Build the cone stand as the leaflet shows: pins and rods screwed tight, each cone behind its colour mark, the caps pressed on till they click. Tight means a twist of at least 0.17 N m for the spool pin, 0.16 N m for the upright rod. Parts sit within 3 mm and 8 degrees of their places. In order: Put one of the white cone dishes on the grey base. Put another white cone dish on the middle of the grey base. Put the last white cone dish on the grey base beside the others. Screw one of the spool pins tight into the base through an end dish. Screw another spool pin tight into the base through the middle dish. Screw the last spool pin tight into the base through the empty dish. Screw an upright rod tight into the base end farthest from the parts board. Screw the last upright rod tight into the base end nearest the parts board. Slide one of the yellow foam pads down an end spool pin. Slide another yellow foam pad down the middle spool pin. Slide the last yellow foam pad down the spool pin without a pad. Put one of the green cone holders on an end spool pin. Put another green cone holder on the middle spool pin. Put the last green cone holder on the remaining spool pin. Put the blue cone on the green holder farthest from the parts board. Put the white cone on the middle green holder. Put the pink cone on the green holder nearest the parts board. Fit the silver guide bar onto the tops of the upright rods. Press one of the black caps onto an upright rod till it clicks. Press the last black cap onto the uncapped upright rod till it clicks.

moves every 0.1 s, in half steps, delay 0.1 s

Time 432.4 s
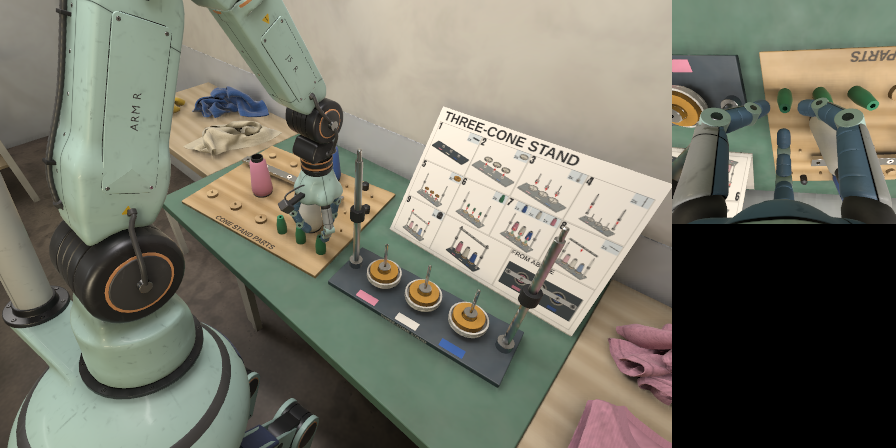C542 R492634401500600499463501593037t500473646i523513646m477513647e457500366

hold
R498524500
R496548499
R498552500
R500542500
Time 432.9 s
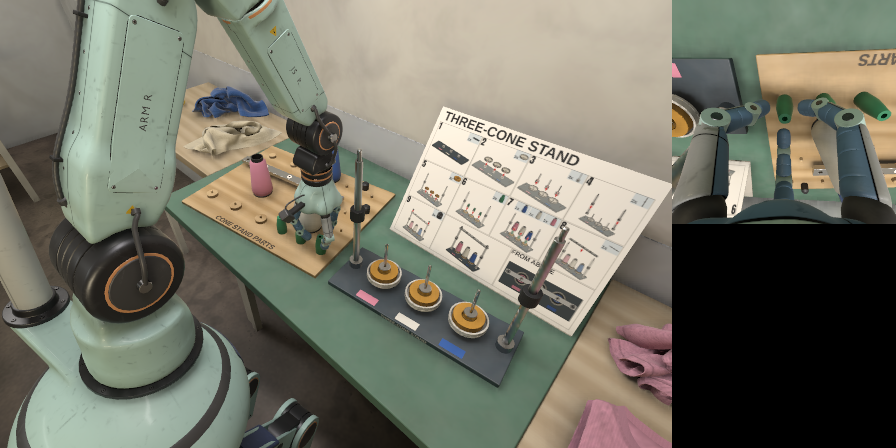C542 R491642401500600499463501593038t500473646i523513646m477513647e461503371

R500524500
hold
hold
R500500500
Rt500504500i496498500m504498500
hold
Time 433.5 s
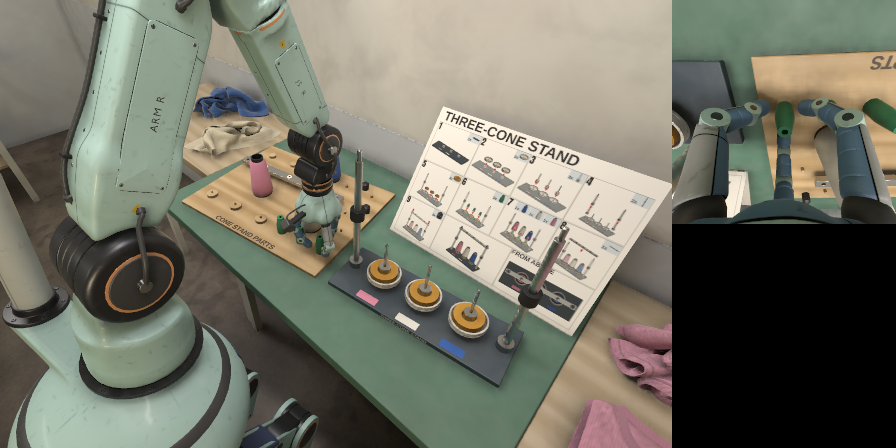C542 R491645401500600499463501593037t500473646i523513646m477513647e463505373

Rt500504500i496498500m505498500
Rt500504500i496498500m505498500
Rt500504500i496498500m504497500
Rt500504500i496497500m504497500
Rt500504500i496497500m505497500
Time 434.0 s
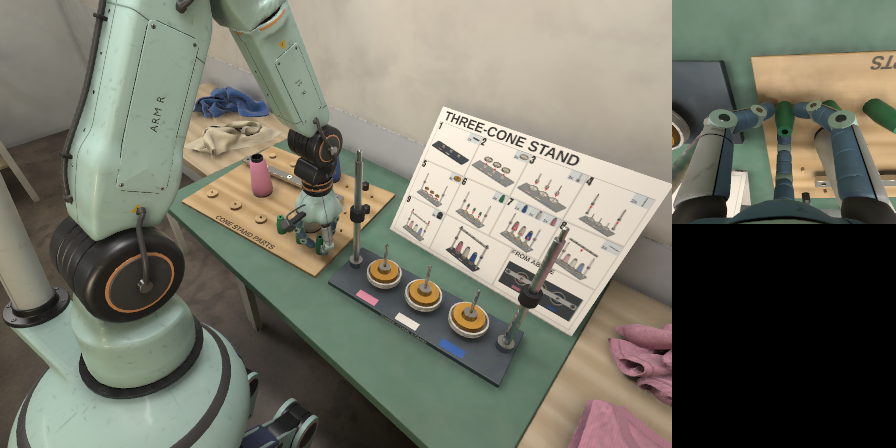C542 R491645401500600499463501593022t500481646i517510647m483509647e463505373

Rt500504500i500499500m501500500
Rt500501499i497498498m504498498
Rt500506497i491495495m510494495
Rt500510495i484491492m516491491
Rt500512494i483491491m517490490
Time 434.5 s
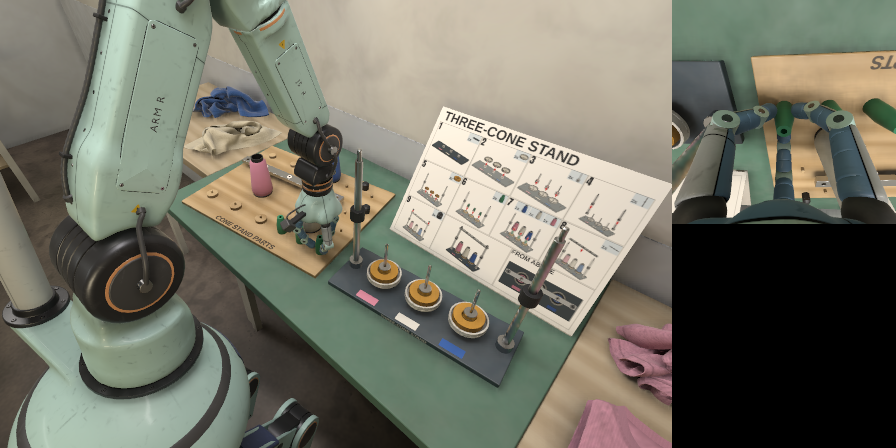C542 R491645401500600499463501593019t500483646i516509646m485508647e463505373

hold
hold
R499480496m517492491
R497462485
R492464455
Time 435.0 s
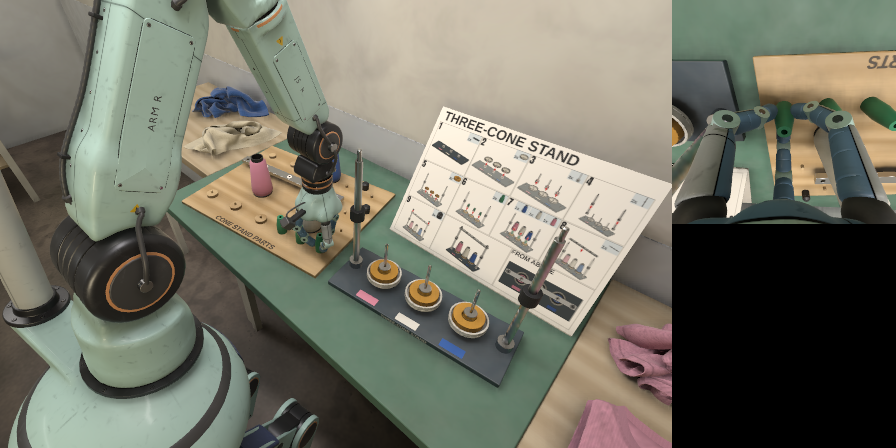C542 R491642401500600500463500593018t500483646i515508646m485508646e462504372

R489474425500502500500
R500482407
R514484400500502500500
R535482406
R554480414498504500500
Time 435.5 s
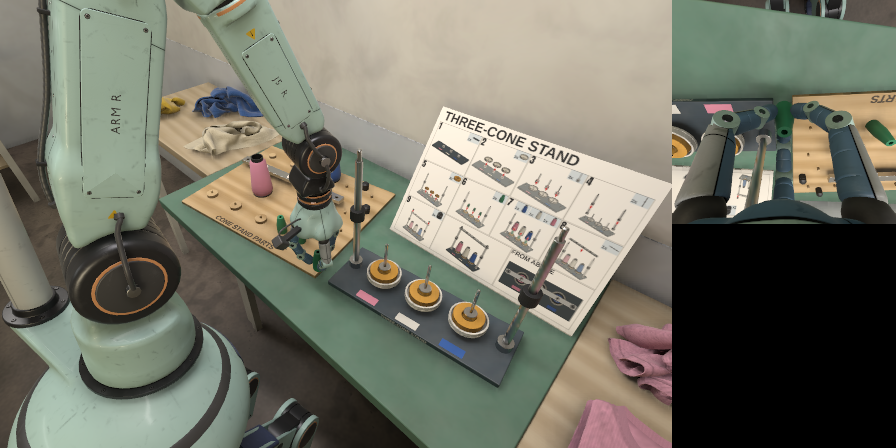C542 R492636379500600501464499593018t500483645i515508646m485508646e455497359

R569480418
R576480426
R581478429498502500500
R584478432
R588478435496502499500
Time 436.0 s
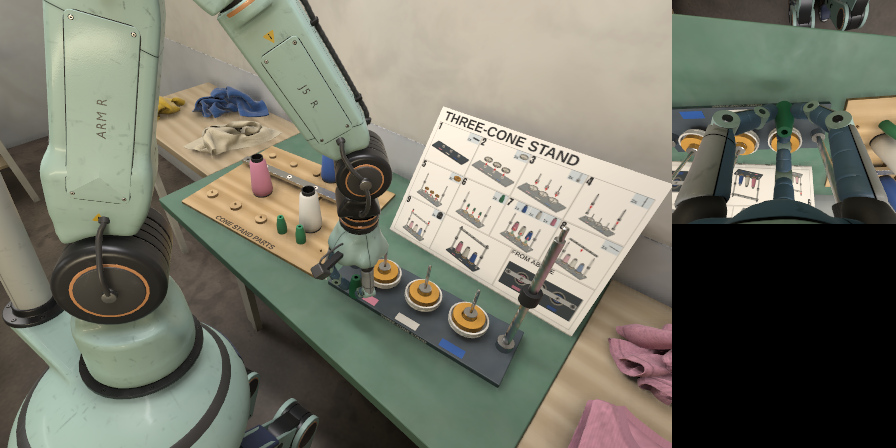C542 R513629356500600501466499594018t500483645i515508646m485508646e460497353

R588478441496502499500
R593474447498502500500
R594472453498502500500
R598470470499504498500
R599468489i483493491
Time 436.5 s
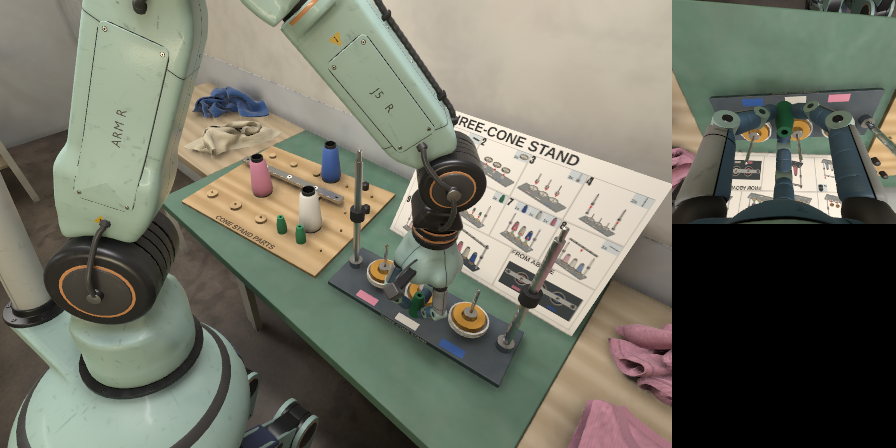C542 R538622343500600500469500595018t500483645i515508646m485508646e473502349

R592468518500502500500
R585472539500502500500
R568484543
R547496534500502498500
R522502518
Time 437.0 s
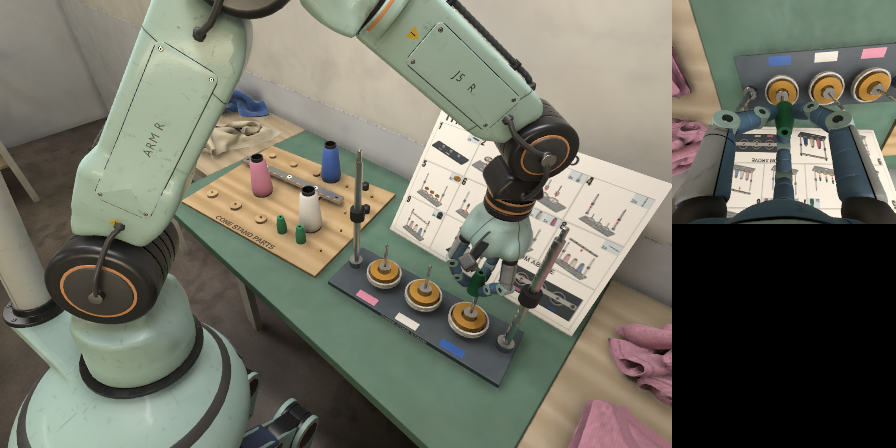C542 R559617351499600500471500596018t500484645i515509646m485508646e484508351

R507502506
R500504500
hold
hold
hold
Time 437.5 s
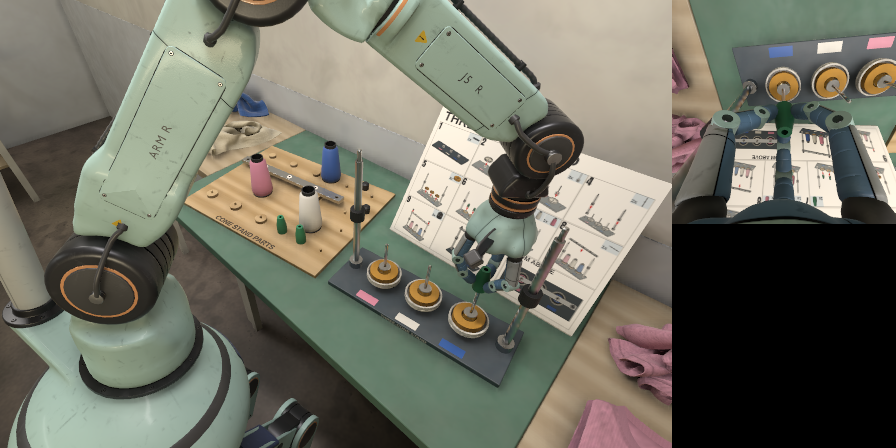C542 R559617352500600500471500596018t500484645i515509646m485508646e485509351

R500506498
R499510496498500501500
R499514496
R500520498
R500536500
R500552500
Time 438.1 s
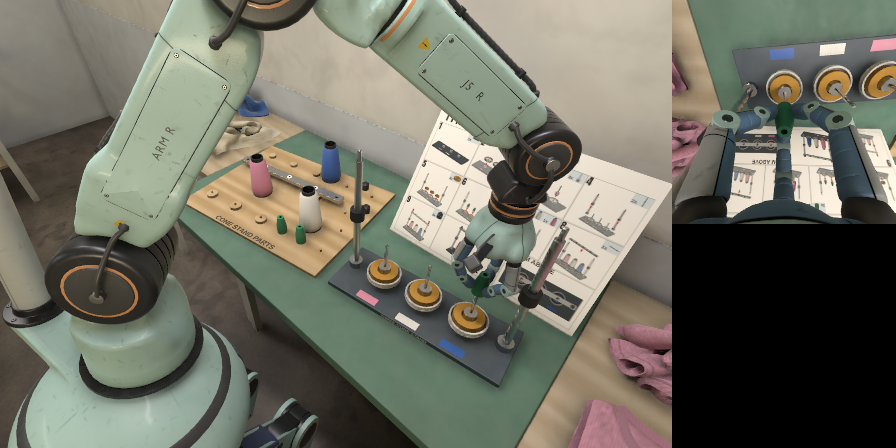C542 R559620351499600499471501596018t500484645i515509646m485508646e486510351

R500558498
R499552498
R498538500
R498524500
hold
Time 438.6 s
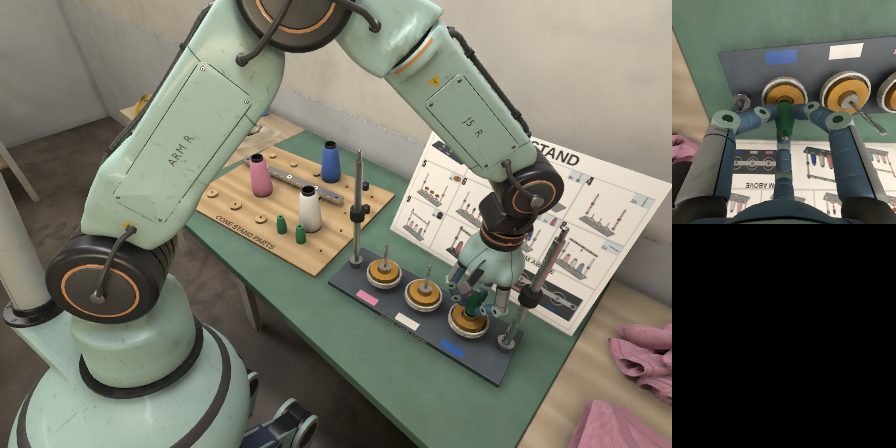C542 R559634351499600499471501596018t500484645i515509646m485508647e493515352

Rt500510496m518492490
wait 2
Rt500505498i491496496m510496496
R500500500t500500499i499500500m500499500
Rt500498500i502501500m498501500
R500496500t500496500i503502500m497502500
R500478500t500491500i507504499m493505499
R496454499i507503500m493505499
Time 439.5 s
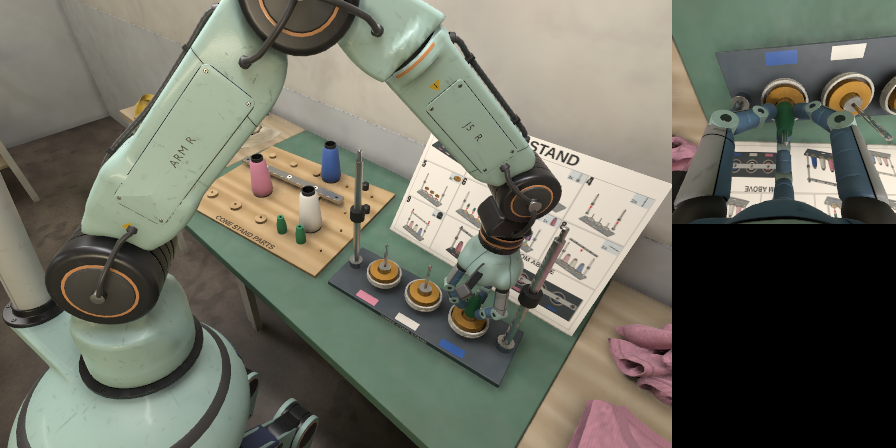C542 R559633351499600499471501596024t500480646i517511646m482510647e492514352

R483434494t500495501m495503500
R464424489500498500500t500498501i502501501
R435446480
R413476477500496500500
R400498488500496502500
